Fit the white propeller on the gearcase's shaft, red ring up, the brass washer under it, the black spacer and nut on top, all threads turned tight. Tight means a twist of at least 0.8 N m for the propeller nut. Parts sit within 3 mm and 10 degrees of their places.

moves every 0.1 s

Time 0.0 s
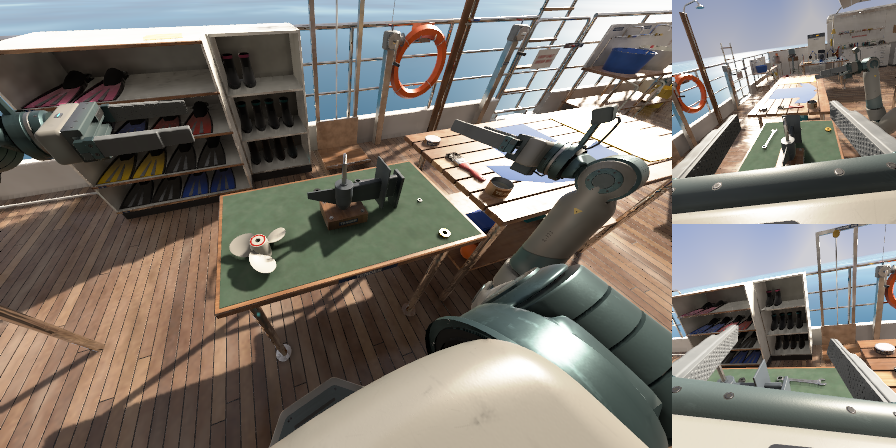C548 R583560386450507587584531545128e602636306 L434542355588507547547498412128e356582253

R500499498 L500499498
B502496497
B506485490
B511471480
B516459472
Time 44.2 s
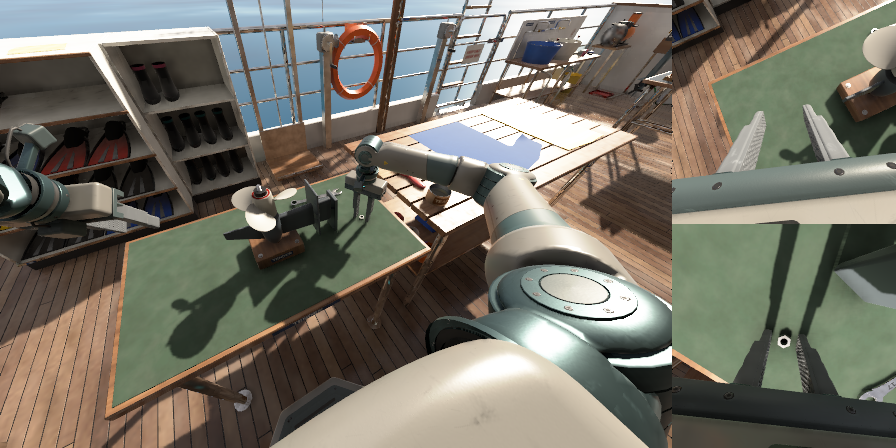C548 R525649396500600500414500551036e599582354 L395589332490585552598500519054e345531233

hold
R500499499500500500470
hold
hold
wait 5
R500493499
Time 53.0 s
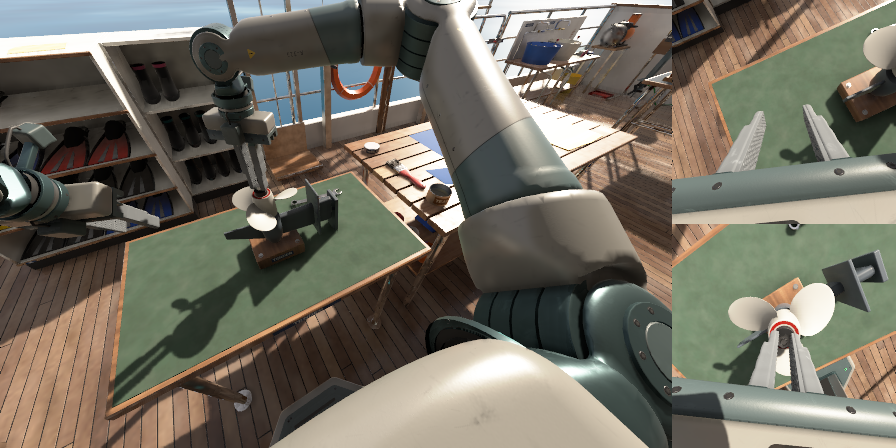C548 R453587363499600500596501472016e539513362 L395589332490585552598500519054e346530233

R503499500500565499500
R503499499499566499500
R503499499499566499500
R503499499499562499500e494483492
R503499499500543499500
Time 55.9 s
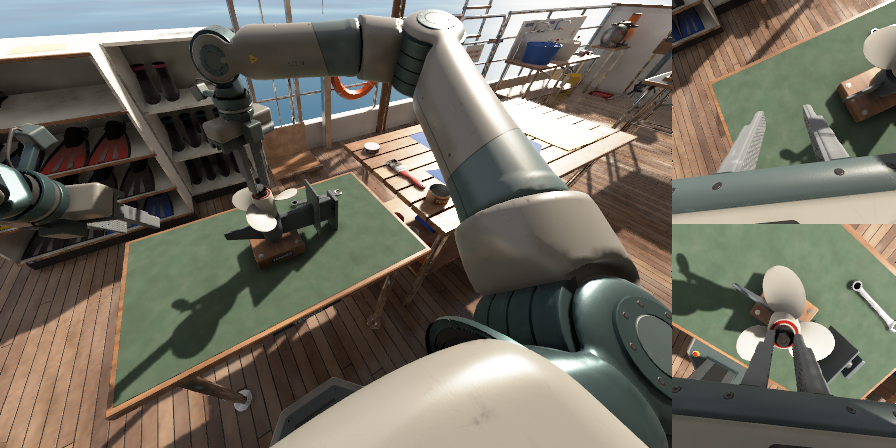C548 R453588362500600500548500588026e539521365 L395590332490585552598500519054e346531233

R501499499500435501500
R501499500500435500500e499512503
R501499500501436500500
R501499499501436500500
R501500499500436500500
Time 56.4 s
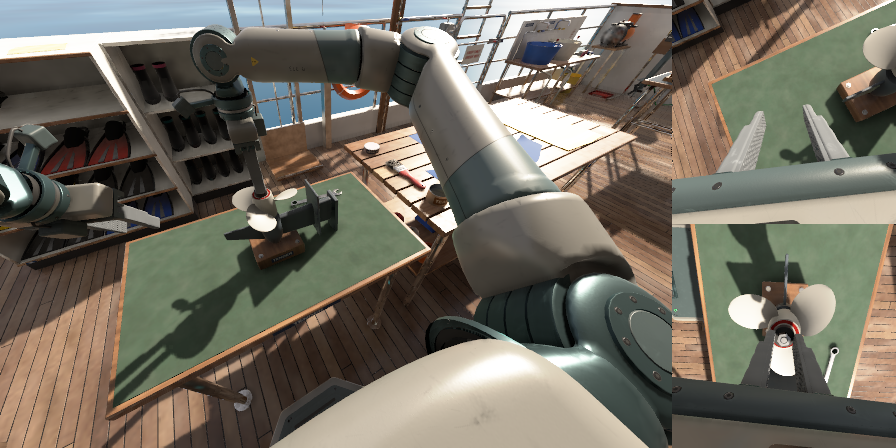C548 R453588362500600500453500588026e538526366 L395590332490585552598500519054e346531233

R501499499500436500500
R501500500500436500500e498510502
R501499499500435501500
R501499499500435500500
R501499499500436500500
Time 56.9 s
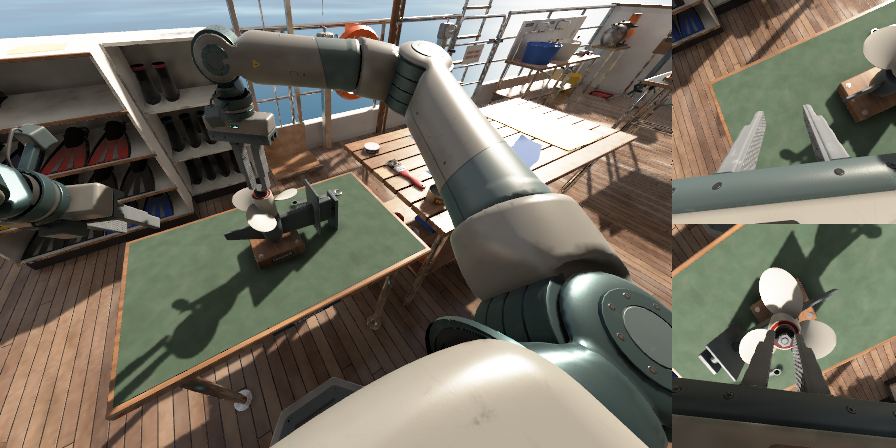C548 R453588362499600500400499508026e538531367 L395590332490585552598500519054e346531233

R500500499500436500500e496508501
R500499500500439500500
R501499499500456500500
R501499499500476500484
R501499499500491501500
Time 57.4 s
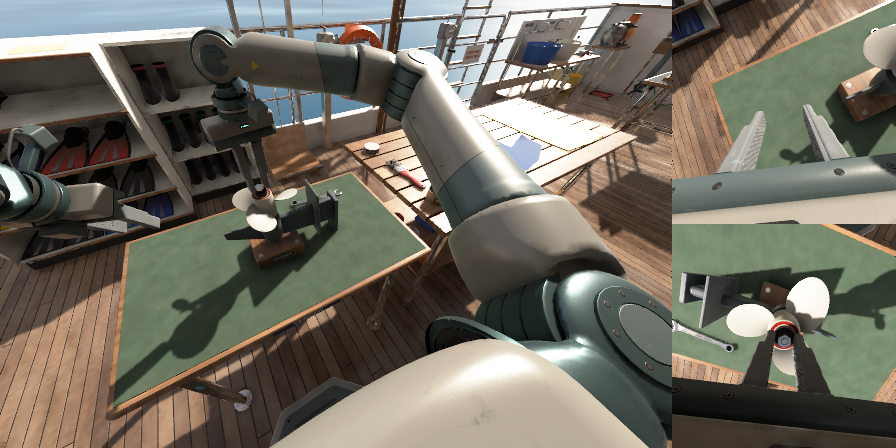C548 R453588362500600499424500436026e537533367 L395590332490585552598500519054e346531233

R501499499500501500500
R502499500500521500500
R502499500500543500500
R502499500500558500493
R502499500500564500500e500491498
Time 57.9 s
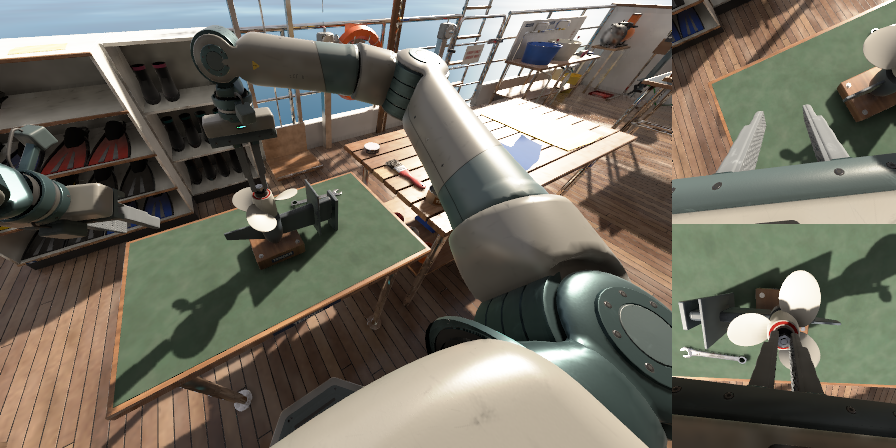C548 R453588362499600499405499470016e538532367 L395590332490585552598500519054e346531233

R502499500500565499500
R502499500500565499500
R502499500500565499500
R502499500500565499500
R502499500500565499500e499488497
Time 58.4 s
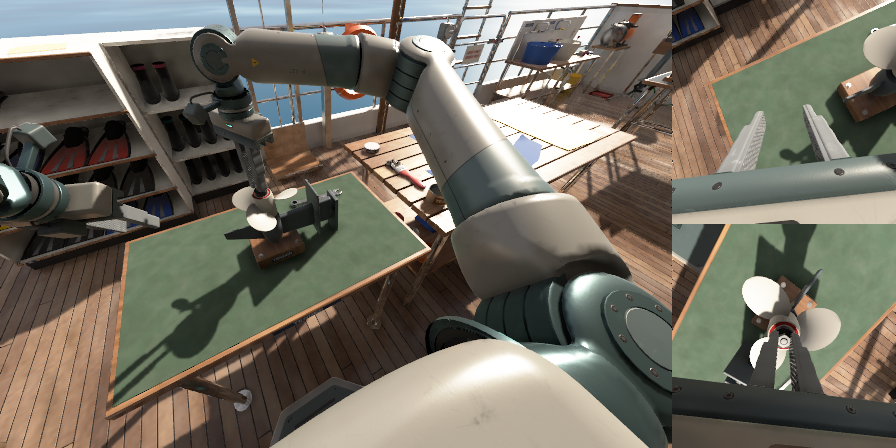C548 R453587362499600500423500564016e538528367 L395589332490585552598500519054e346530233

R502499500500565500500
R502499500500565500500
R502499500500565499500
R502499500500565499500
R502499500500565500500
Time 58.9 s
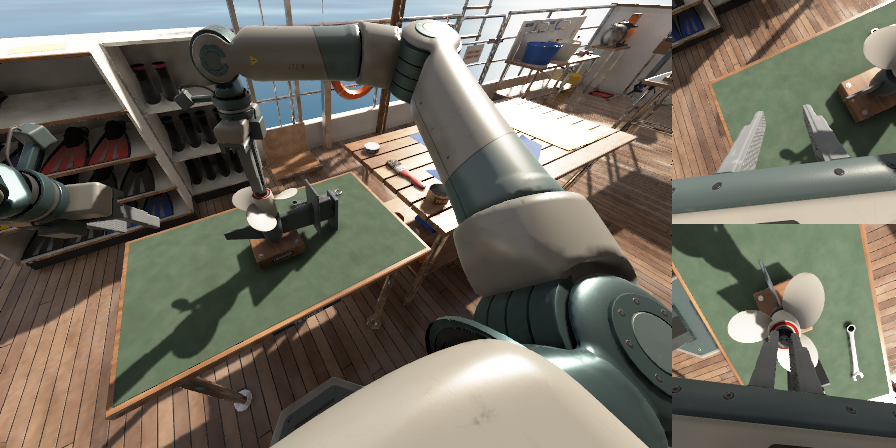C548 R453588362499600500513500599016e539523365 L395590332490585552598500519054e346530233

R502499500500565500500e499487496
R502499500500565500500
R502499500499565500500
R502499500499565500500
R502499500499565500500
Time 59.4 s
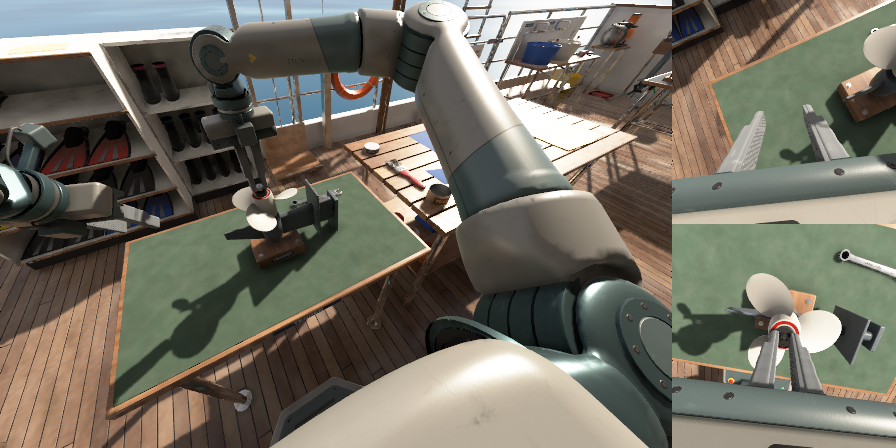C548 R453588362499600500590501543016e539518364 L395590332490585552598500519054e346531233

R502499500500565500500
R502499500500565499500e496485494
R502499500500565499500
R502499500500564499500
R502499500500564499500
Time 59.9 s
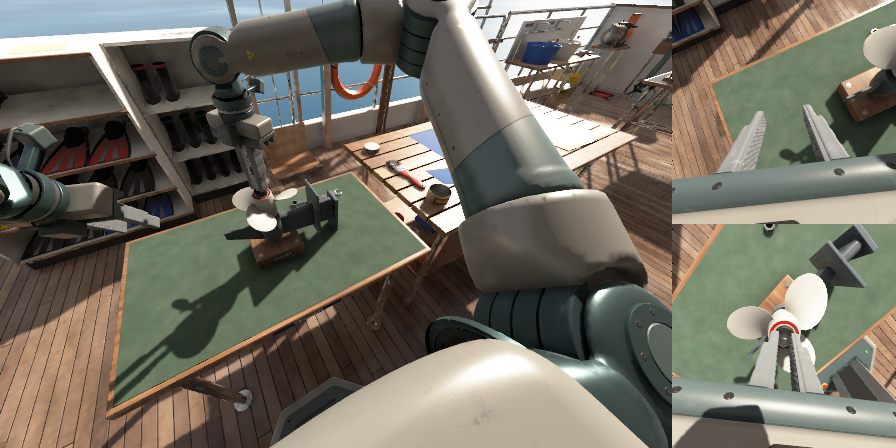C548 R453588362499600500585501447016e538511361 L395590332490585552598500519054e346531233

R502499500500564499500
R502499500500561500500
R502499500500543500500
hold
hold
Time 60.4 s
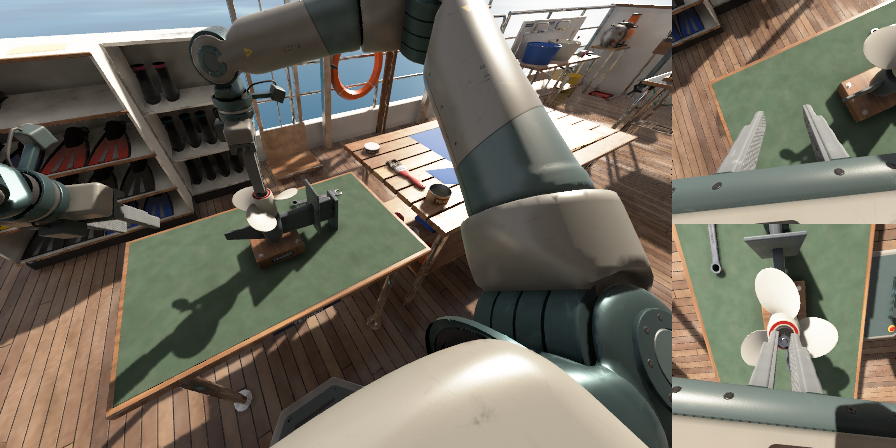C548 R453588362500600500524500403016e538506359 L395590332490585552598500519054e346531233

R502499500500501500500
hold
R502499500500500500510
R502499500500499500500
R501499499500494500500
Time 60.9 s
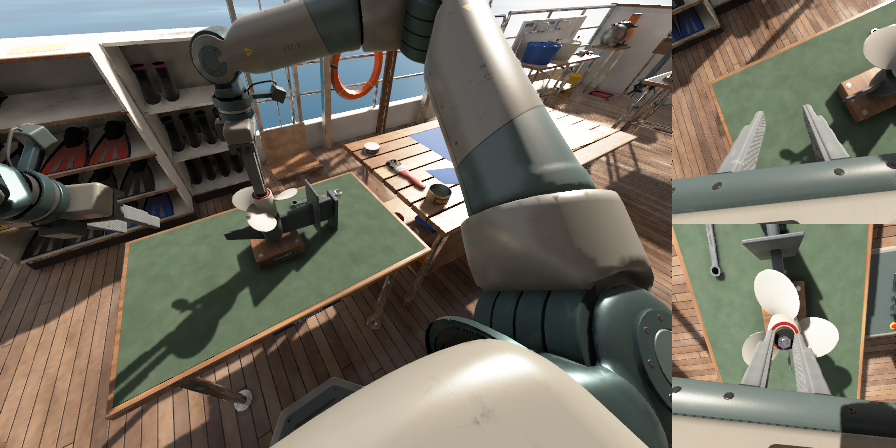C548 R453588362500600500523500403026e538506359 L395590332490585552598500519054e346531233

R501499499500475500500
R500499499500455500500e498511505
R501500499500442500500
R501499499500437500500
R501500499500436500500
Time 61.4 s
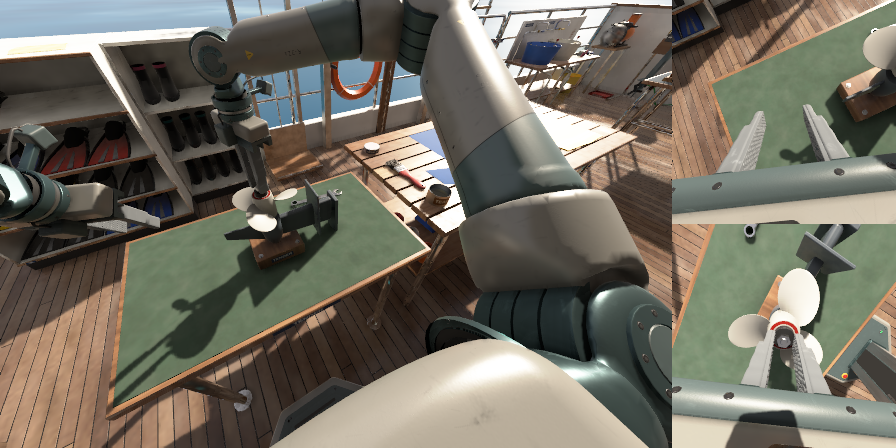C548 R453588362500600500583500444026e538510361 L395590332490585552598500519054e346531233

R501499500500436500500
R501499500500436500500
R501499499500436501500e500514505
R501499499501435501500
R501499499501435501500
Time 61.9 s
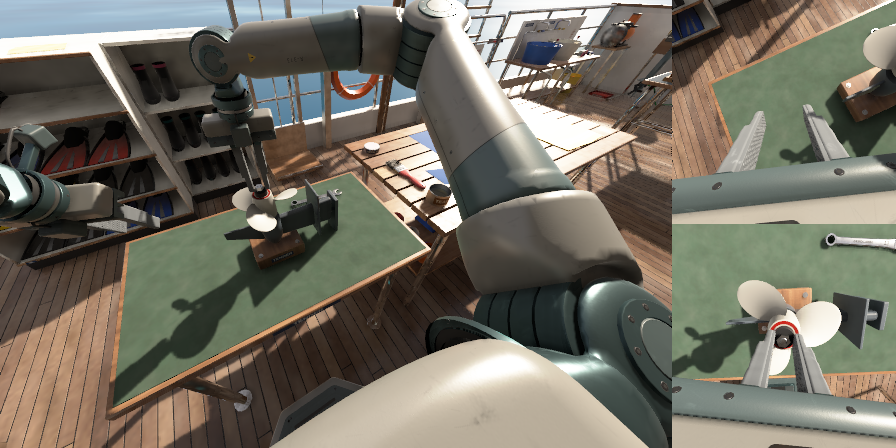C548 R453588362500600500592500539026e538517363 L395590332490585552598500519054e346531233

R501499499500435500500
R501500500500436500500
R501500500500436500500e498511503
R501499500500436500500
R502499499500436500500
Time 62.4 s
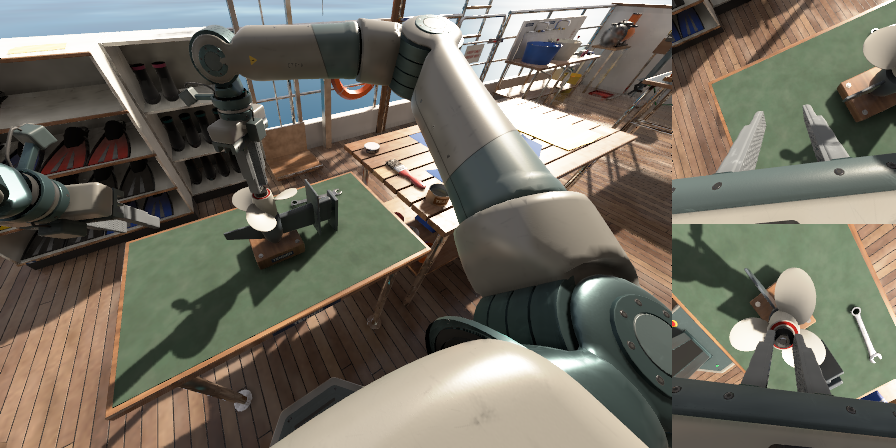C548 R453588362500600500517500598026e538522365 L395590332490585552598500519054e346531233

R501499498500436500500
R501500499500436501500
R501499499500435501500
R501499500500435500500e498510502
R501499500501436500500
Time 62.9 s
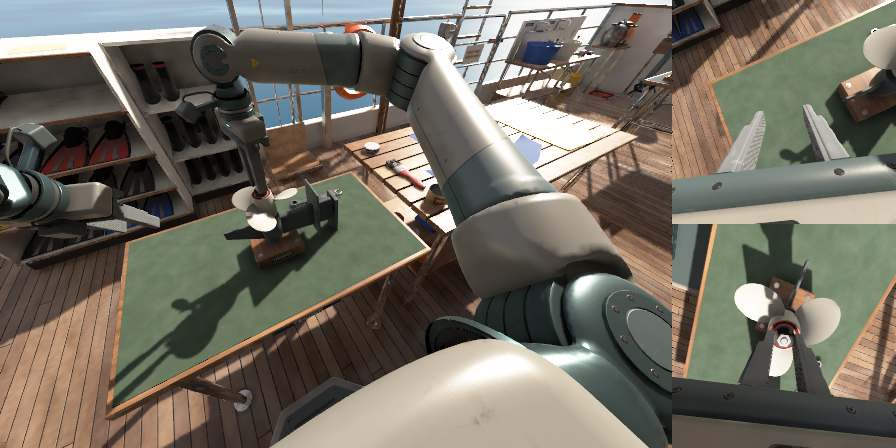C548 R453588362499600500427500568026e538527366 L395590332490585552598500519054e346530233

R501499499501436500500
R501499499500436500500
R501499499500435500500
R501500499500436500500e497507501
R501500499500436500500
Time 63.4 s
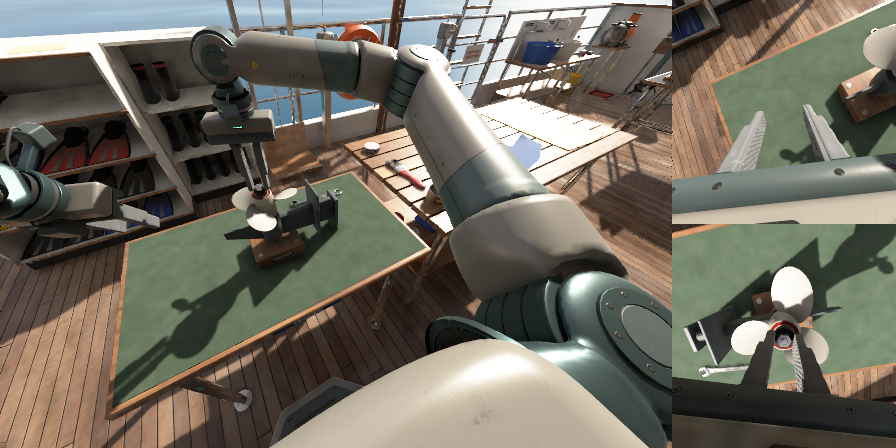C548 R453588362500600500403499476026e538531367 L395589332490585552598500519054e346530233

R501499499500439500500
R501499499500456500500
R501499499500476500483
R501499500500491500500
R502499500500501500500
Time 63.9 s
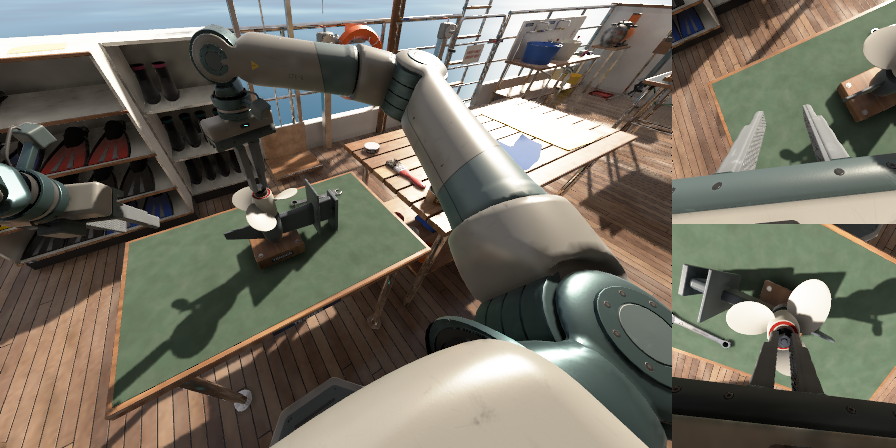C548 R453588362500600499427499432016e537533367 L395589332490585552598500519054e346530233

R502499500500522500500
R502499500500543500493
R502499500500558500500
R502499500500564500500e501492499
R502499500500566500500
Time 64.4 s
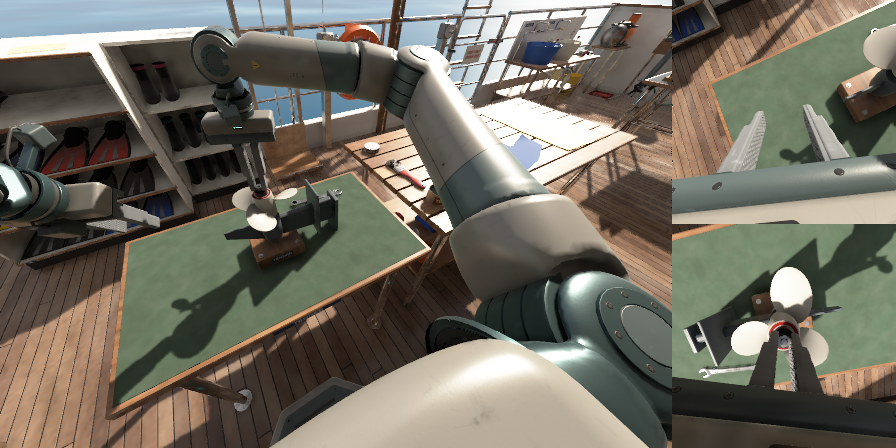C548 R453588362499600499400499496016e538532367 L395590332490585552598500519054e346531233

R502499500500566500500
R502499500500566500500
R502499500500566499500e498489497
R502499500500566499500
R502499500500566499500
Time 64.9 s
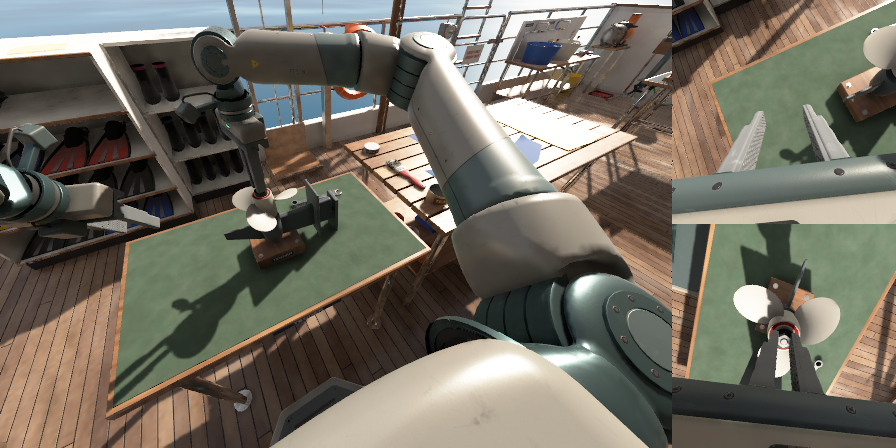C548 R453588362499600500444500583016e538527366 L395590332490585552598500519054e346531233

R502499500500565500500
R502499500500565500500
R502499500500566500500e498489497
R502499500500566500500
R502499500500566500500
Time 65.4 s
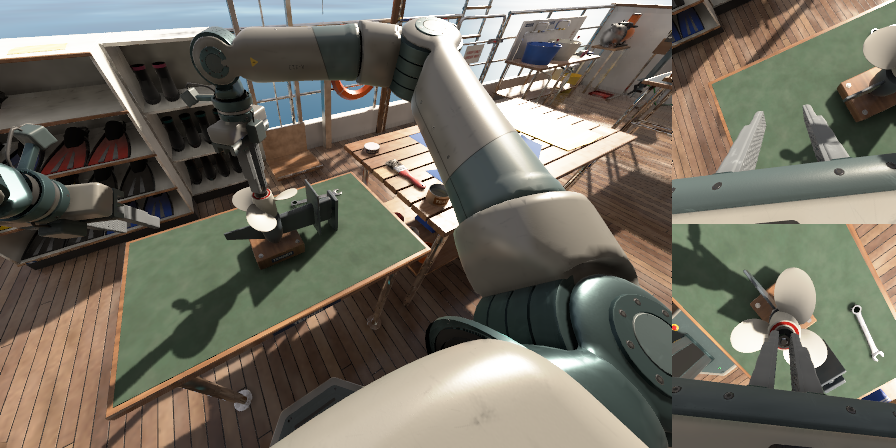C548 R453588362499600500539500592016e539523365 L395590332490585552598500519054e346531233

R502499500500566500500
R502499500499566500500e498488496
R502499500499566500500
R502499500500565500500
R502499500500565500500
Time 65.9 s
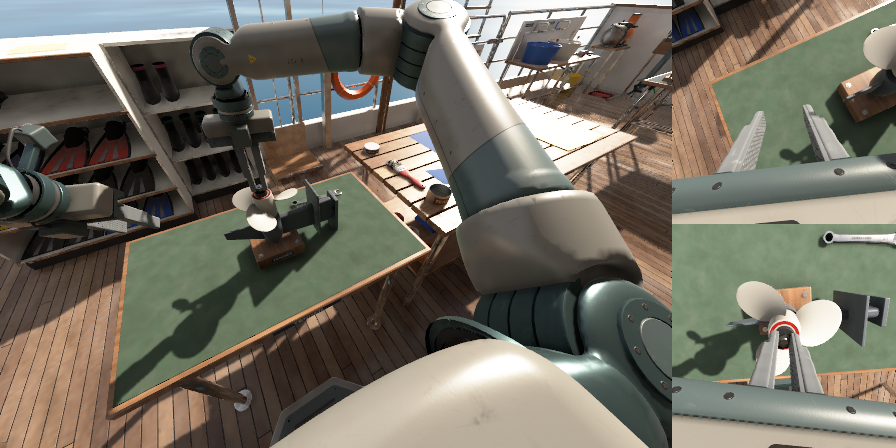C548 R453588362500600500599500516016e539517364 L395590332490585552598500519054e346531233

R502499500500565500500
R502499500500566499500e496486494
R502499500500566499500
R502499500500566500500
R502499500500565500500
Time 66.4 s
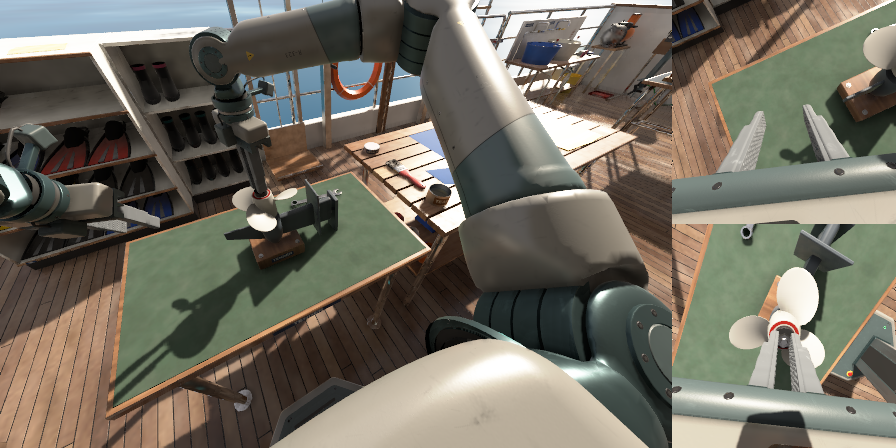C548 R453588362500600500566501425016e538511361 L395590332490585552598500519054e346531233

R502499500499562500500e495484492
R502499500499543500500
R502499500500522500500
hold
hold
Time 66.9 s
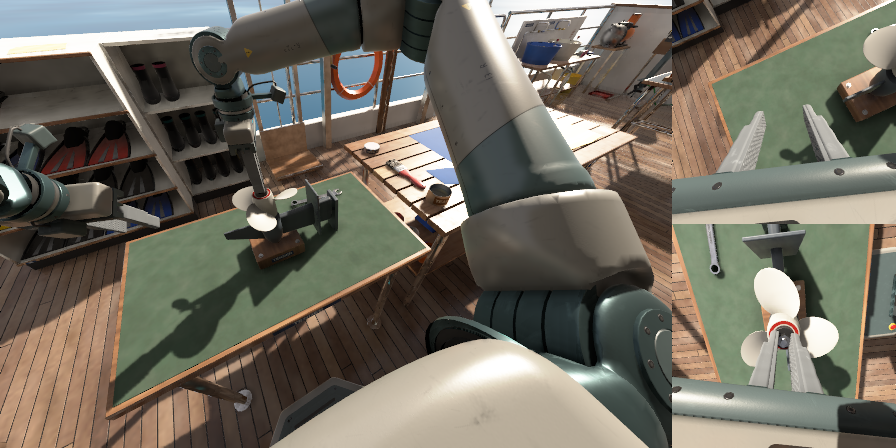C548 R453588362499600500524500403016e538506359 L395590332490585552598500519054e346530233

hold
R502499500500499499510
R502499500500494500500
R501499499500476500500
R501499499500456500500
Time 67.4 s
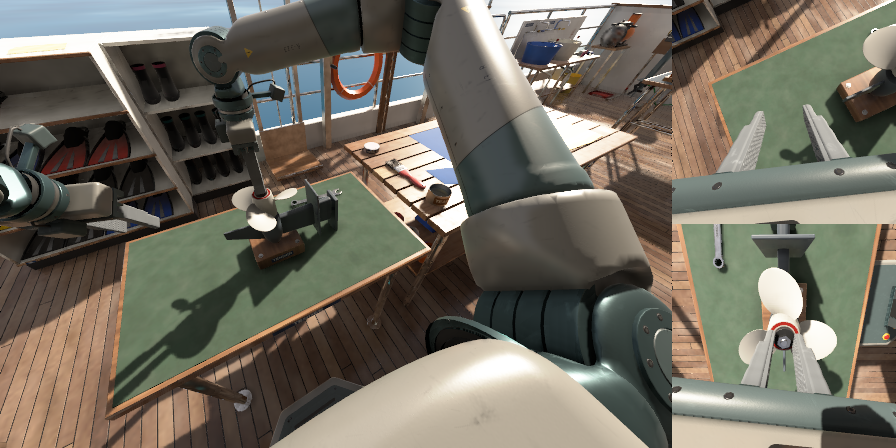C548 R453588362500600500540500408026e538507359 L395590332490585552598500519054e346530233

R501499499500442500500
R501499499500437500500
R501500500500436500500
R501499500501436501500
R501499500501436501500
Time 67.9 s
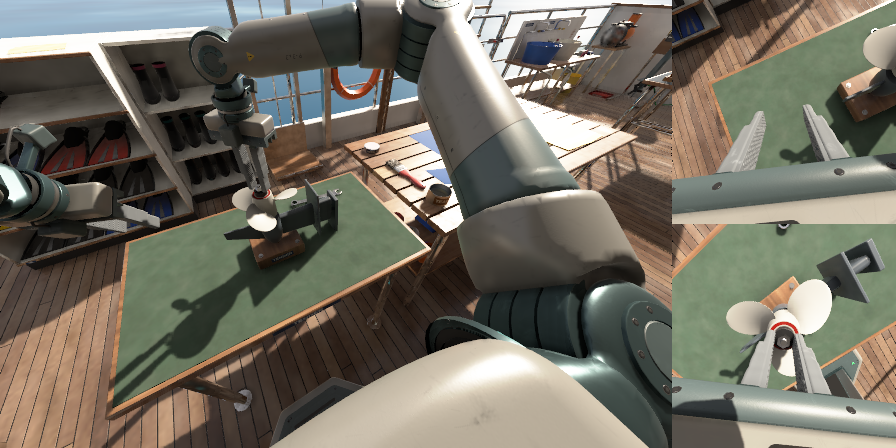C548 R453588362500600500598500481026e538514362 L395590332490585552598500519054e346530233

R501499499500436501500e500513505
R501500499500435500500
R501500499500435500500
R501500499501436500500
R501499499500436501500
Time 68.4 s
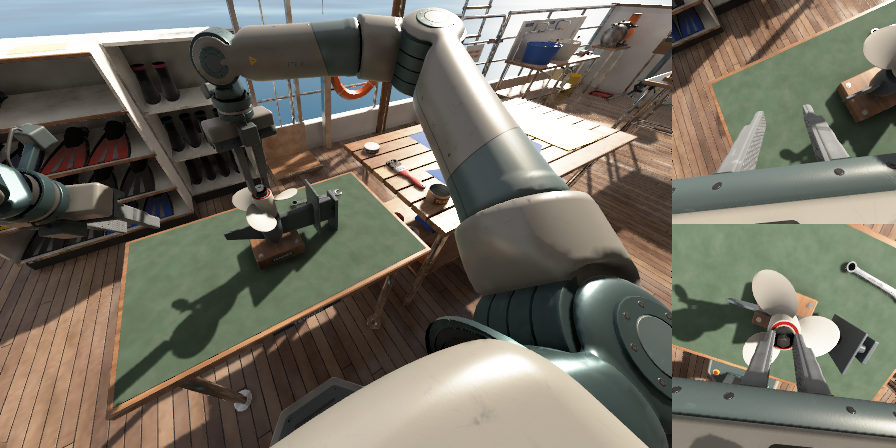C548 R453588362500600500569500572026e538520364 L395590332490585552598500519054e346531233

R501499499500436500500
R501499499500436500500e498511503
R501499499500436500500
R501499500500435501500
R501499500500435501500
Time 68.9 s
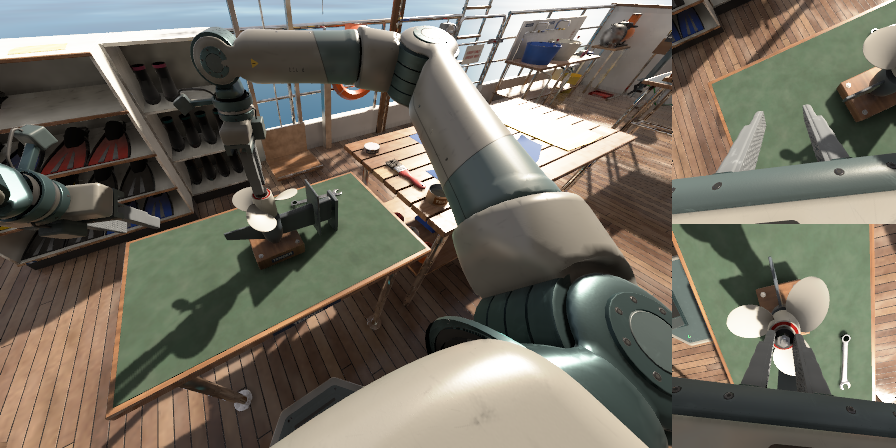C548 R453588362499600500477500597026e538525366 L395590332490585552598500519054e346531233

R502500499500436500500
R501499499501436500500e498510502
R501499499501436500500
R501499499500435501500
R501499499500435500500e497508501
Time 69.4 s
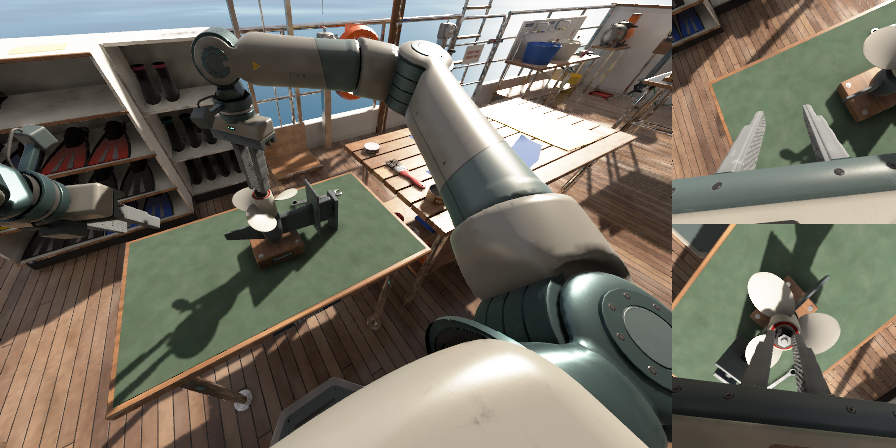C548 R453588362499600500406499533026e538530367 L395590332490585552598500519054e346531233

R501500499500436500500
R501499499501436500500
R501499499500436500500
R501499499500439500500
R501500499500456500500
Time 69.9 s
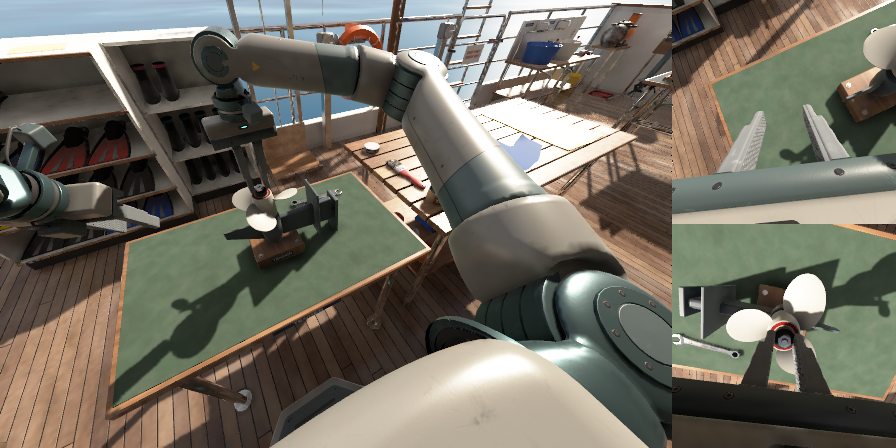C548 R453588362500600499419499441026e537533367 L395589332490585552598500519054e346530233

R501499500500476500483
R501499500500491500500
R502499500500501500500
R502499500500522500500e499494499
R501499500500543500493
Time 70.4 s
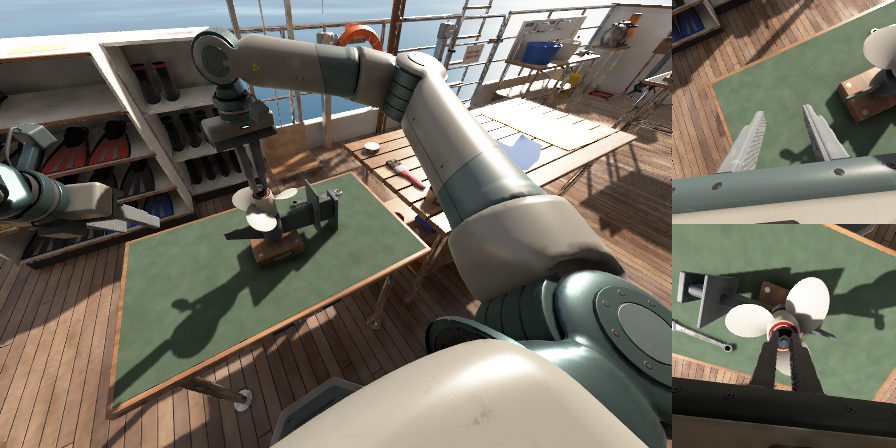C548 R453588362500600499418499442016e537534368 L395590332490585552598500519054e346531233

R501499500500559500500
R501499500500564500500
R502499500500565500500
R502499500500565499500
R502499500500566499500e499491498
